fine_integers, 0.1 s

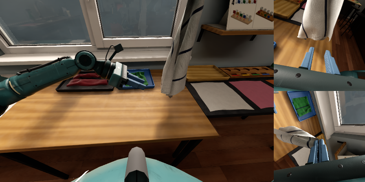R 457 -145 480, 70 -1 -71, 71 0 70, 2. L 437 -19 199, 2 -88 -47, -99 -7 9, 29. Base. Head 0 41. Camera 113 0 447, 75 0 -66, 0 -100 0
45702,-14461,47966,17694,17520,7108,172,43653,-1926,19936,16442,-14485,8911,2878,0,0,0,-12,7220

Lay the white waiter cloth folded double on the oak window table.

45698,-14451,47979,17674,17513,7115,0,42283,-3363,20103,15566,-13441,9149,2878,-1,16,0,-14,7222
